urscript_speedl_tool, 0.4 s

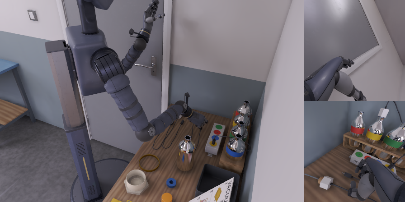R 283 929 1099, 11 91 41, 96 1 -29, 16, tips 17 25 106, 17 68 107, 6 44 74, -10 40 66, -21 39 60. L 38 293 1315, 77 -64 -4, 34 47 -82, 96, tips 15 12 123, 21 -106 124, 4 -106 125, -13 -107 122, -28 -104 102. Base. Camera 987, 0 57 82, 100 0 0

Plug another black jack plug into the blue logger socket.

speedl(in_tool([-0.005, -0.001, 0.006, -0.02, 0.00, -0.02]), a=5) # right
rq_move(213) # right
set_thumb([0.000, 0.000, 0.000]) # right
set_index([0.000, 0.000, 0.000]) # right
set_middle([0.000, 0.000, 0.000]) # right
set_ring([0.000, 0.000, 0.000]) # right
set_little([0.000, 0.000, 0.000]) # right
speedl(in_tool([0.000, 0.000, 0.000, 0.00, 0.00, 0.00]), a=5) # left
rq_move(0) # left
set_thumb([0.000, 0.000, 0.000]) # left
set_index([0.000, 0.000, 0.000]) # left
set_middle([0.000, 0.000, 0.000]) # left
set_ring([0.000, 0.000, 0.000]) # left
set_little([0.000, 0.000, 0.000]) # left
set_base([0.000, 0.000, 0.000])
